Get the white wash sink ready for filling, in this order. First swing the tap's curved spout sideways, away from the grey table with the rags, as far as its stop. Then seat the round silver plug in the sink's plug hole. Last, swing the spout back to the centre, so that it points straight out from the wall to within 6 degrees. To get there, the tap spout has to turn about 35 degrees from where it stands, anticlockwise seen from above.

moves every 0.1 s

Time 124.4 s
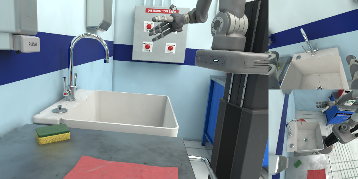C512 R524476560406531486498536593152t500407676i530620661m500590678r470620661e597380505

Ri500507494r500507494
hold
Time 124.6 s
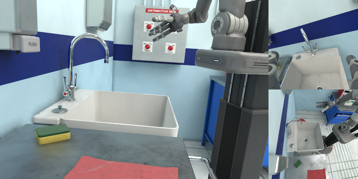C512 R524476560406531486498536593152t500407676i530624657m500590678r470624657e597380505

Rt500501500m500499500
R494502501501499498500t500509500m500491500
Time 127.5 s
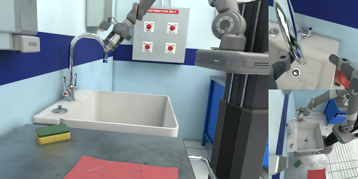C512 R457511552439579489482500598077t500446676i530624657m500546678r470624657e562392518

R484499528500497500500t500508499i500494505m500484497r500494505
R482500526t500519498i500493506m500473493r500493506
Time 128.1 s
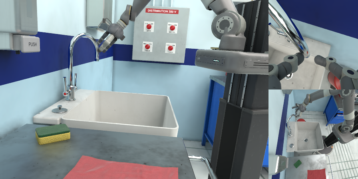C512 R448511567440579486478500598027t500467673i530616664m500517672r470616664e553400527

R492500506t500488503
Rt500491502
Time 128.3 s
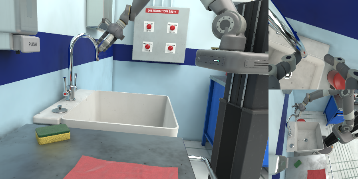C512 R447511569440579486478500597056t500459675i530623658m500538678r470623658e552401527

R494501499t500493502
hold
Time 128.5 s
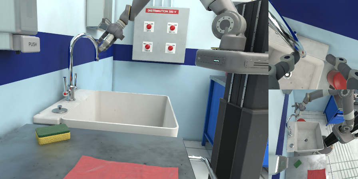C512 R447510570440579486477500597061t500456676i530624657m500540678r470624657e552401528

hold
R506502495t500502501m500496500
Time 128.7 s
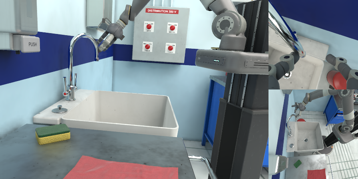C512 R447510570440579486477500597062t500455676i530624657m500540678r470624657e552401528

R518502494t500511500m500488500
R531503492t500513499m500488500
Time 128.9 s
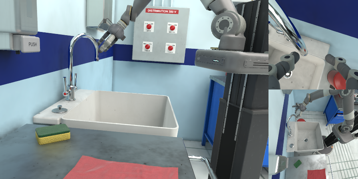C512 R450511569440579486477500597056t500458677i530624657m500536678r470624657e554399527

R538503489500502501500t500513499m500495500
R532508479500505500500t500506500m500495500
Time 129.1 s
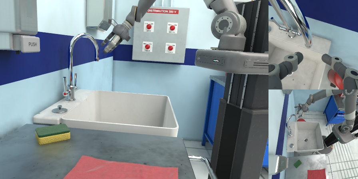C512 R458512566439578487479500598041t500466676i530624657m500530678r470624657e559396526

R520514469499508500500t500505500
R506518459499509500500t500504499i500499501m500492498r500499501
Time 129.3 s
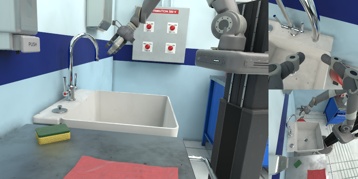C512 R463515560438578490485500599036t500469676i530624657m500528678r470624657e563393523

R499519458499510500500t500502500i500501500m500499500r500501500
R497516465499508500500t500501500e501498496
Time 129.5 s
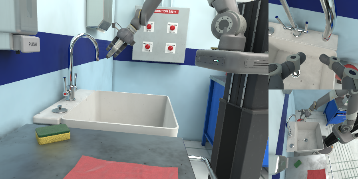C512 R463519551438578495493501600031t500471676i530624657m500524677r470624657e563392520

R497513472499507500500e499500500
R497512476499506500500e494500494
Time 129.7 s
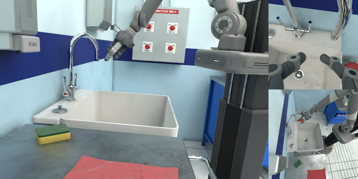C512 R462522545437578498498501600032t500471676i530625656m500526678r470625656e563392520

R497512475500505500500e488500485
R495512474500505500500e484501477
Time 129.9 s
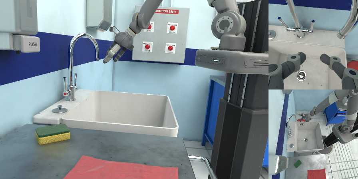C512 R462524539437578500502501600032t500471676i530625656m500526678r470625656e561392517

R494511474500506500500
R493511475500506500500
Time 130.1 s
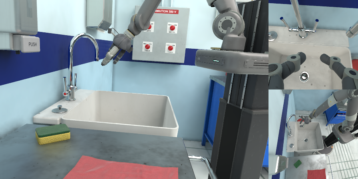C512 R460527534438578503506502600032t500471676i530625657m500526678r470625657e557392511

R493512475500506500500
R492512473500506500500
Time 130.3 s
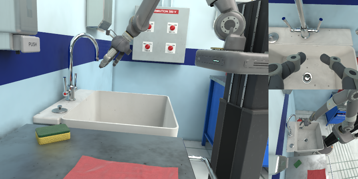C512 R459530528438578505510502599032t500471676i530625657m500526678r470625657e552393505

R490512472500506500500
R489513472500505500500
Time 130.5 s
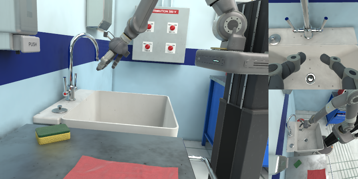C512 R457533522438578508515502599032t500471676i530625657m500526678r470625657e548395497

R487514470500505500500
R485516466500506500500
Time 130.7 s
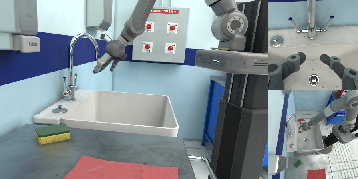C512 R454536516439578510518502598032t500471676i530625657m500526678r470625657e544397489

R484517464501506500500
R484517466501506500500
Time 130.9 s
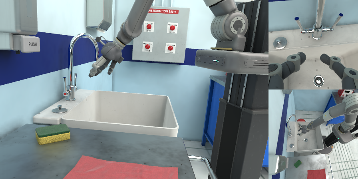C512 R450540508439578513523502597032t500471676i530625657m500526678r470625657e540401479

R484516468501506500500
R482517466501505500500
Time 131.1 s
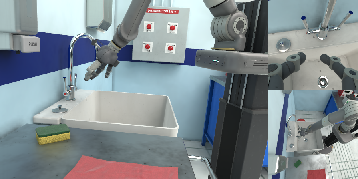C512 R447543501440579516527502596032t500471676i530625657m500526678r470625657e537406468

R479518461501505500500
R478520459501506500500
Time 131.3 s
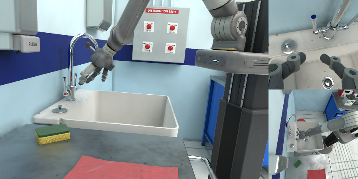C512 R442547492441579518531501595032t500471676i530625657m500526678r470625657e535412456

R478520460501506500500
R479519462501505500500
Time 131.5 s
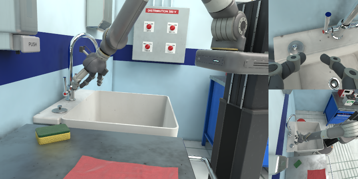C512 R437552483442579521535501594032t500471676i530625657m500526678r470625657e534420445

R480518464501505500500
R483514472501504500500
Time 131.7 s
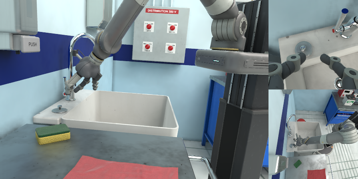C512 R433556476443579524539500592032t500471676i530625657m500526678r470625657e534427438

R488510480500503500500
R494505490
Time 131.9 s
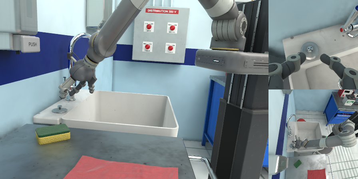C512 R430558471444579526541499591032t500471676i530625657m500526678r470625657e533431436

hold
hold
hold
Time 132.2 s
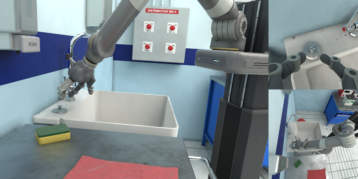C512 R429559470444579526541500591032t500471676i530625657m500526678r470625657e533431435

R496506501
R491513503
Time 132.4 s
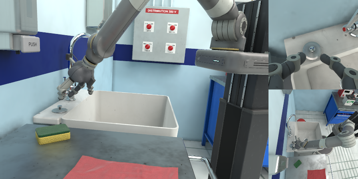C512 R429559470444579526541500591032t500471676i530625657m500526678r470625657e532432435

R488518505
R488519505
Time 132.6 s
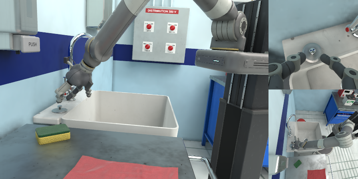C512 R426563471444579526541500591032t500471676i530625657m500526678r470625657e529436436

R489518504
R490516504
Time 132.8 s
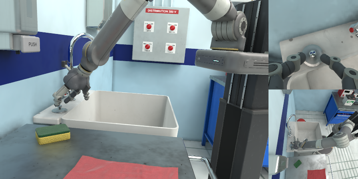C512 R424568472444579526542500591032t500471676i530625657m500526678r470625657e527440437

R492513503
R494509503
